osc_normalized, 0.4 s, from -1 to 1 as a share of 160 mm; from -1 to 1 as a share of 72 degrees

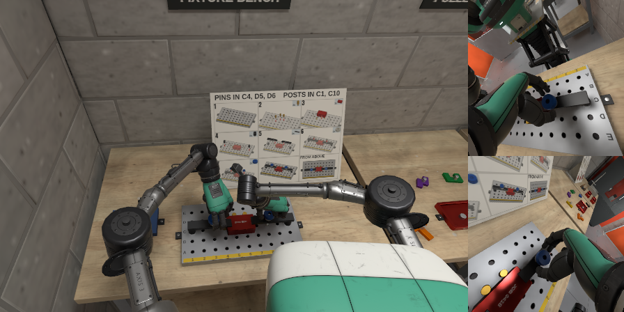R 485 -39 93, 1 0 -100, 32 -95 0, 43, tips 15 18 124, 24 76 125, 6 76 125, -10 41 64, -22 39 59. L 482 141 93, 1 0 -100, 94 33 0, 43, tips 15 -18 124, 24 -76 125, 6 -76 125, -10 -41 65, -22 -40 58. Base. Camera -23 166 888, 69 -11 -71, -11 -99 4

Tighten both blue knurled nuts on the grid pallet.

[-0.081, -0.142, 0.248, 0.037, -0.044, 0.184, 0.10, 0.000, 0.000, 0.000, 0.000, 0.000, 0.000, 0.000, 0.000, 0.000, 0.000, -0.007, 0.007, 0.006, -0.001, -0.002, -0.090, 0.141, 0.244, 0.041, 0.038, 0.183, 0.10, 0.000, 0.000, 0.000, 0.000, 0.000, 0.000, 0.000, 0.000, 0.000, 0.000, 0.006, 0.006, 0.003, 0.003, 0.007, 0.000, 0.000, 0.000]
